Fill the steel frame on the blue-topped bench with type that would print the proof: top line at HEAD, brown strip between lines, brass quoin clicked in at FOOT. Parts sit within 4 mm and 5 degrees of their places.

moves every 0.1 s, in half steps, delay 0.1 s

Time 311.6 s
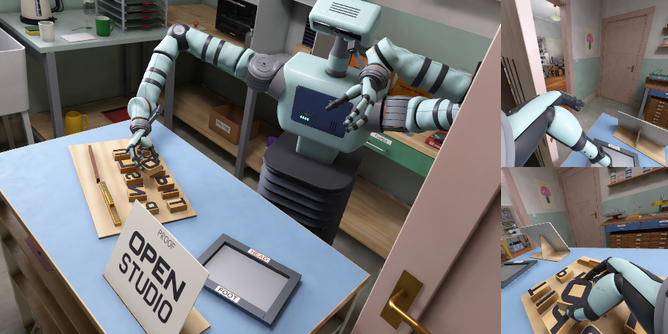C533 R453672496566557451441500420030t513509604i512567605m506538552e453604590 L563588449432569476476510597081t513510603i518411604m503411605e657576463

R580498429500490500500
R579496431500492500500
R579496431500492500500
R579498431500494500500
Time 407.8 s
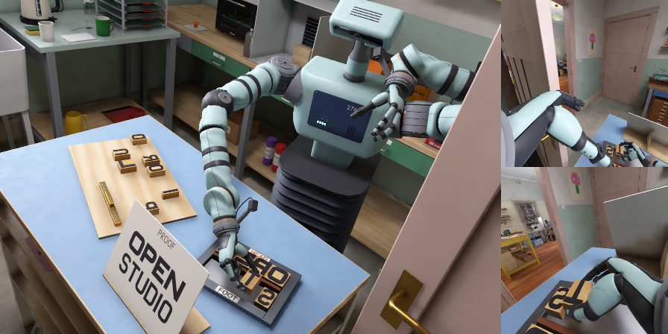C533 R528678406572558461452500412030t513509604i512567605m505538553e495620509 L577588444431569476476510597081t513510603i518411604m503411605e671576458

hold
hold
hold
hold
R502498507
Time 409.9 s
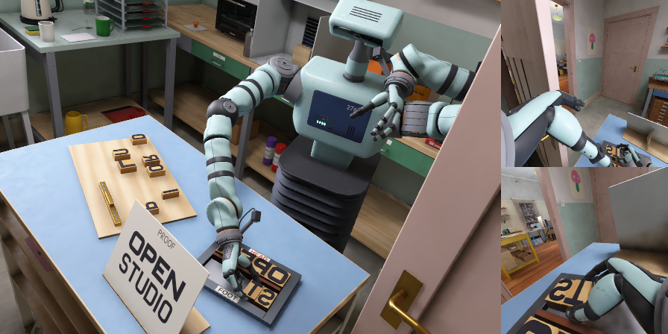C533 R531684405572558461452500412031t511508604i513566605m505538553e499626507 L577588444431569476476510597081t513510603i518411604m503411605e671576458

R502500507t500499500i499502500
Rt500498500i499503500
Rt500496500i499507500m500500501
Rt501496500i499508500m500499505
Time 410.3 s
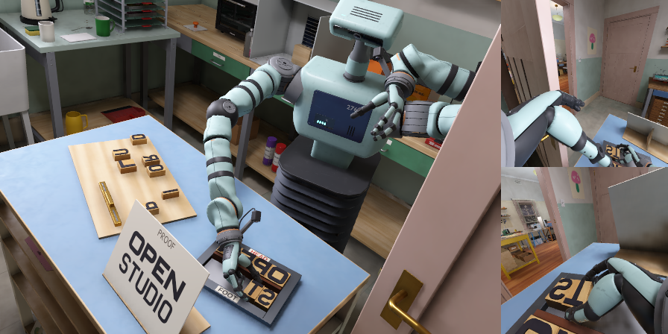C533 R531684405572558460452499412034t511506604i513568605m505538553e499626507 L577588444431569476476510597081t513510603i518411604m503411605e671576458

Rt502498500i499509500m500500505
Rt502498500i499507500m500500505
Rm500500505
R502496507t501498500i498504499
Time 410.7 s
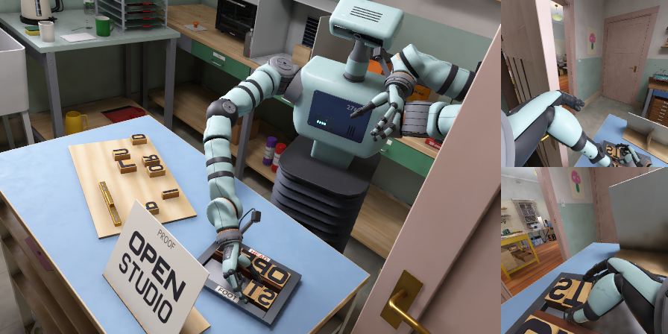C533 R531684405572558460452499412039t512505605i514575606m505537558e499626507 L577588444431569476476510597081t513510603i518411604m503411605e671576458

R502484507i498502499m500500503
R500470508502502499500
R490458524502504499500t500499500i500498500m500500501
R473452543500506500500t500501500i501497501
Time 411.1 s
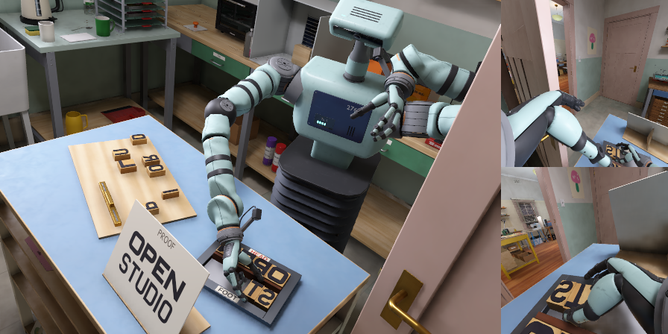C533 R530681405571558460451501413041t513503605i512577605m505537562e493627511 L577588443431569476476510597081t513510603i518411604m503411605e671576458

R451460564498510500500t500506500i501492501m500500499
R439476578498514500500t500501500i501497500m500500501
R437488581499514498500t500505500i501493500m500500499
R435494581499514498500t500498500i500503500m500500501
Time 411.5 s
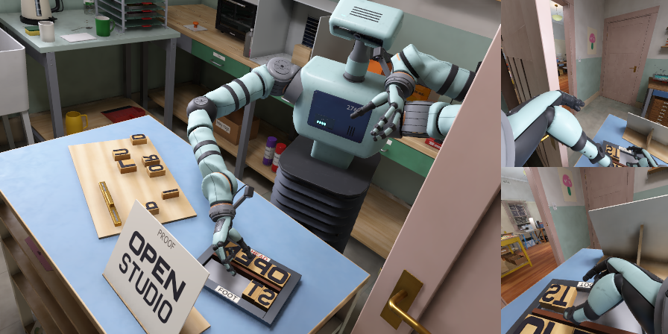C533 R519674419567558454443500418035t513506605i513571605m505537562e479637530 L577588444431569476476510597081t513510603i518411604m503411605e671576458

R437498581500514500500
R437498581500514500500e461502583
R437498581500516498500
R437498581500516498500
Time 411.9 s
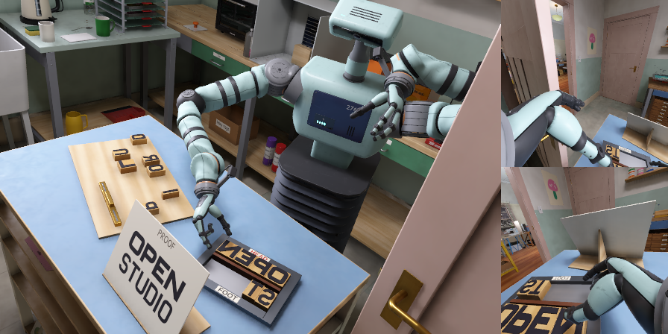C533 R504673436561558446434500425038t513505605i513574606m505537563e470639550 L577588444431569476476510597081t513510603i518411604m503411605e671576458

R435498581500514498500
R435498579500514498500
R437498579500514500500
R437498579500514500500
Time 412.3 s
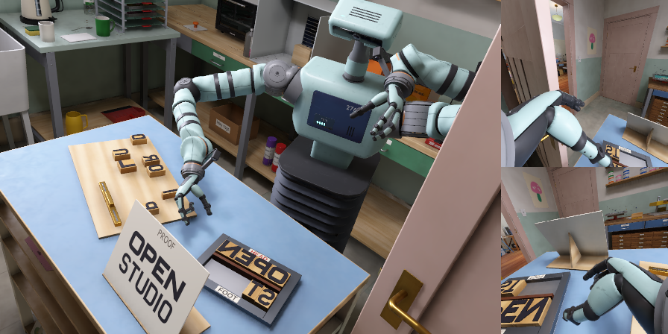C533 R489673453554557439425500433038t513504605i513574606m505537563e466636569 L576588444431569476476510597081t513510603i518411604m503411605e671576458

R437498579500512498500e495466577
R435498579499512498500e498460574
R435498579498512500500
R437498579500510500500
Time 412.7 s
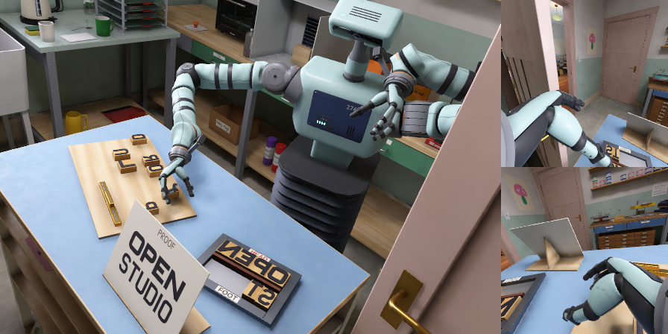C533 R474673470548557433419500441038t513504605i513574606m505537563e466628586 L576588444431569476476510597081t513510603i518411604m503411605e671576458

R437496577500508500500
R436496577500506500500
R436496577500504500500
R436496577500504500500
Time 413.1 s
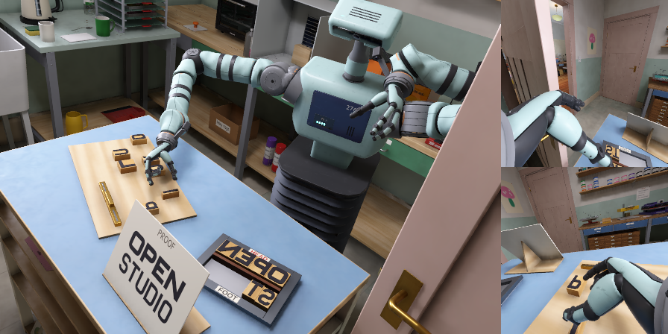C533 R459672487545557431416500446038t513504605i513574606m505537563e469619599 L576588444431569476476510597081t513510603i518411604m503411605e671576458

R436496577500504500500
R436496577
R436496577
R436496577
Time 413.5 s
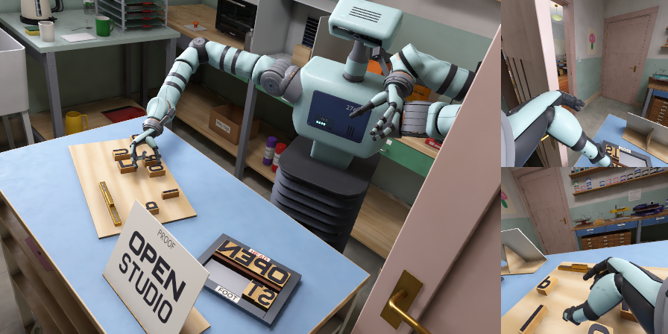C533 R444672504543557430415500447038t513504605i513574606m505537563e472613607 L576588444431569476476510597081t513510603i518411604m503411605e671576458

R436496577500502500500
R436496577e507496514
R436496577e505504512
R438498575498502500500e500508502
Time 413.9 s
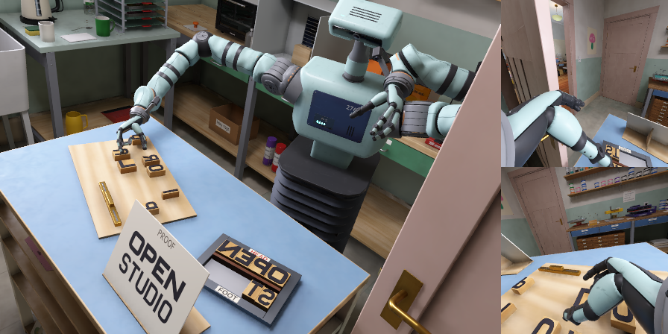C533 R429672521543557430415501448038t513504605i513574606m505537563e474611610 L576588444431569476476510597081t513510603i518411604m503411605e671576458

R444504566e500514500
R453508554
R473514534
R489516518
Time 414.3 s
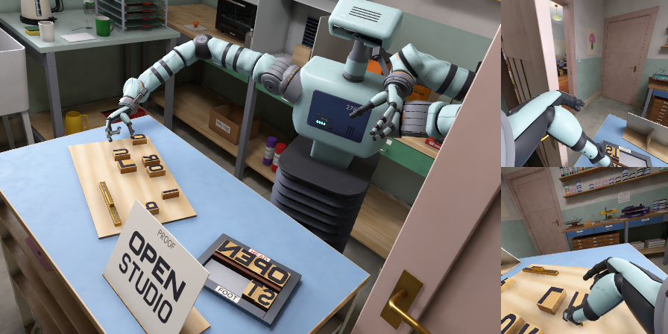C533 R417674535543556429414501449038t513504605i513574606m505537563e473615609 L576588444431569476476510597081t513510603i518411604m503411605e671576458

R496510507
R501502502
hold
R502496500
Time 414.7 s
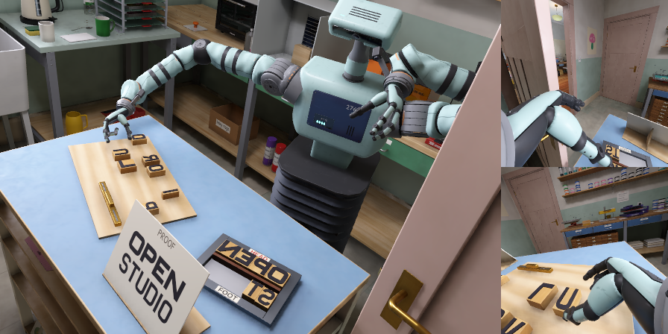C533 R416677536543556429414501449038t513504605i513574606m505537563e473617609 L576588444431569476476510597081t513510603i518411604m503411605e671576458

hold
hold
R504496501
hold
R508500494
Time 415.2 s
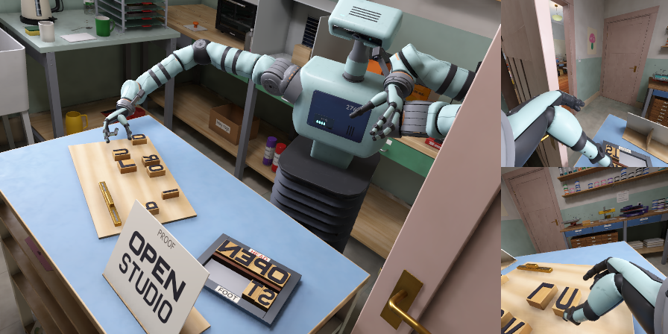C533 R416677536543556429414500449038t513504605i513574606m505537563e473617609 L576588444431569476476510597081t513510603i518411604m503411605e671576458

R513506481
R517512471
R520518468
R516522475500502502500t500504500i500497500
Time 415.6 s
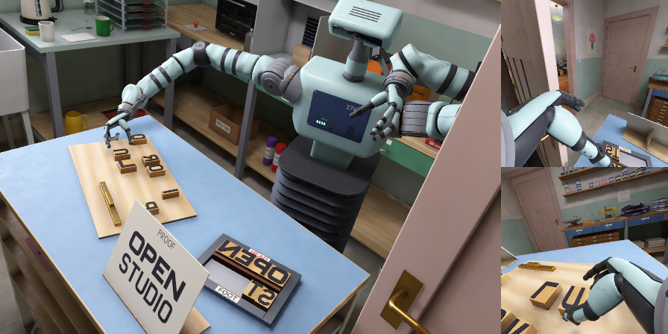C533 R419680530543556429414501449038t513504605i513574606m505537563e472620608 L576588444432569476476510597081t513510603i518411604m503411605e671576458

R509522488
R504516499i500497500
Rt500503500i500497500
R504498501t500503500i500496500
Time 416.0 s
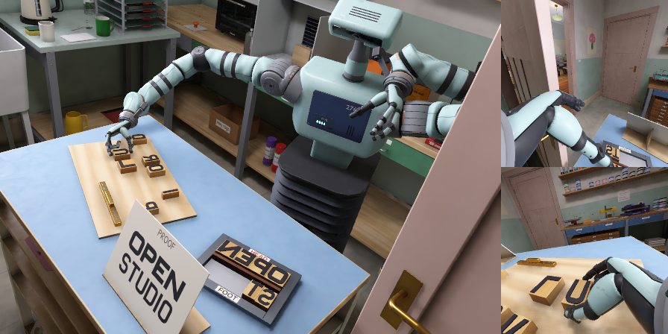C533 R420684529542556429414500449033t513508605i513571606m505537563e473624608 L576588444431569476476510597081t513510603i518411604m503411605e671576458

Rt500503500
Rt500499500i500501500
Rt500504500i500496500m500500499
Rt500509499i501491499m500500497
Rt500514498i501486498
Rm500500497
R503496497t501515498i501486498m500500497
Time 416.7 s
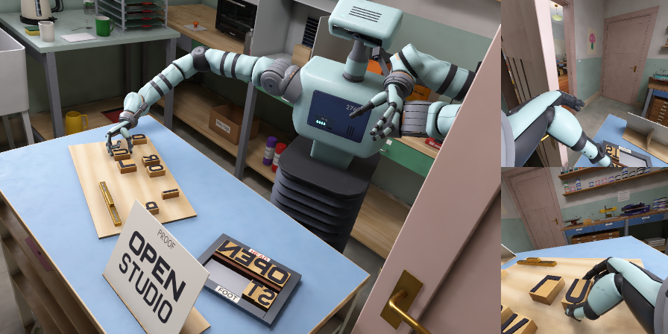C533 R420685529542556429414500449029t513510604i513568605m505537560e473624608 L576588444431569476476510597081t513510603i518411604m503411605e671576458

Ri501486498
Rm500500497
R504494501
hold
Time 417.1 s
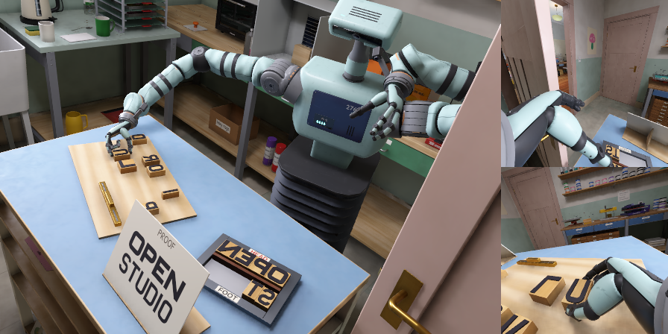C533 R420684528542556429414500449029t513510604i513568605m505537556e472624608 L576588444431569476476510597081t513510603i518411604m503411605e671576458

R502494500m500500498
R502482500
R504464501
R519452497498504500500m500501498
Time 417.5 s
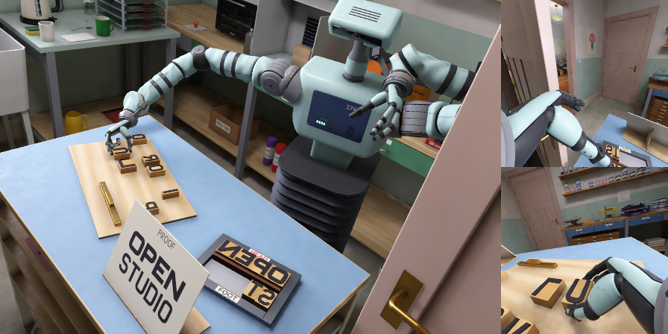C533 R420681528541556429414500450029t513510604i513568605m505537555e472621608 L576588444432569476476510597081t513510603i518411604m503411605e671576458

R541448485497512497500
R569462472493520496500
R592480463489526495500
R600490463489530495500
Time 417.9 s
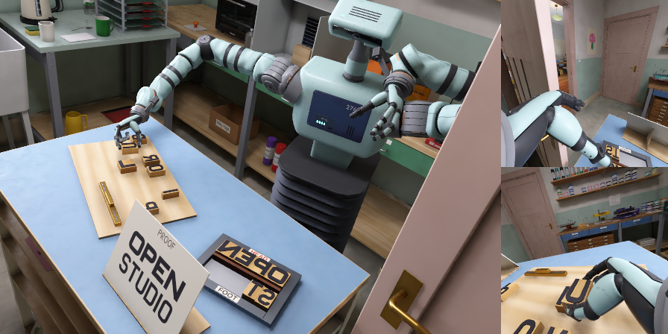C533 R430674523534553422408500460030t513510604i513568605m505538553e476615614 L576588444431569476476510597081t513510603i518411604m503411605e671576458

R600494461488532497500e558628556
R601496459490530498500e563648528
R601498457492530498500e566654498
R604500456494530499500e567648469
